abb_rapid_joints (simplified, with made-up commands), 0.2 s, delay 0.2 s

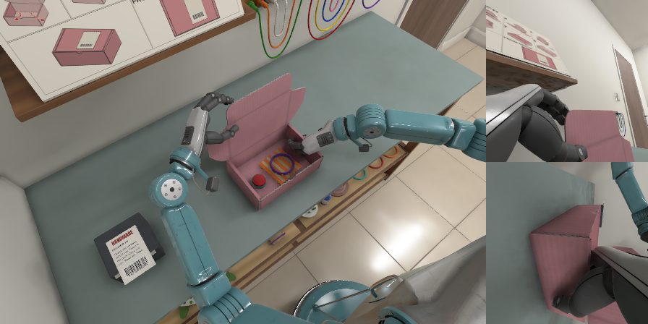R joints 65 24 -69 91 57 -37 -60, 591 16 835, 70 16 -69, -22 98 0, 8, tips 15 34 125, 21 57 125, 4 56 126. L joints 36 28 4 94 100 -53 -18, 599 219 1044, 30 -88 -38, -70 7 -71, 47, tips 15 -16 125, 21 -77 126, 4 -78 126. Torso joints 241. Base. Camera 191 355 1547, 48 -19 -86, -40 -92 -2
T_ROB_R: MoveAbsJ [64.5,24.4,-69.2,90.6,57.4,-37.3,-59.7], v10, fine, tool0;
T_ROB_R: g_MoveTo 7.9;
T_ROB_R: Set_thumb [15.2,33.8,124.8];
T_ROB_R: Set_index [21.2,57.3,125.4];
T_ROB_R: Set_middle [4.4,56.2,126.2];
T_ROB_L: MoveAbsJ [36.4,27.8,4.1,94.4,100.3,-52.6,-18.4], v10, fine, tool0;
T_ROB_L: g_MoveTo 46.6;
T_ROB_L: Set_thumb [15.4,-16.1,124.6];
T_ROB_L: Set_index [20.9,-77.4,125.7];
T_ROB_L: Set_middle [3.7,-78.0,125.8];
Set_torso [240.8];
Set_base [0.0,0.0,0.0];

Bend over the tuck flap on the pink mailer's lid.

T_ROB_R: MoveAbsJ [63.7,24.2,-69.7,89.3,57.5,-35.9,-60.9], v60, fine, tool0;
T_ROB_R: g_MoveTo 0.0;
T_ROB_R: Set_thumb [16.5,48.6,120.2];
T_ROB_R: Set_index [20.3,49.2,122.9];
T_ROB_R: Set_middle [4.1,50.1,123.5];
T_ROB_L: MoveAbsJ [35.9,26.1,5.4,93.8,102.3,-53.6,-24.6], v40, fine, tool0;
T_ROB_L: g_MoveTo 46.8;
T_ROB_L: Set_thumb [15.5,-15.7,124.6];
T_ROB_L: Set_index [20.9,-77.6,125.7];
T_ROB_L: Set_middle [3.8,-78.2,125.9];
Set_base [0.1,0.0,0.0];
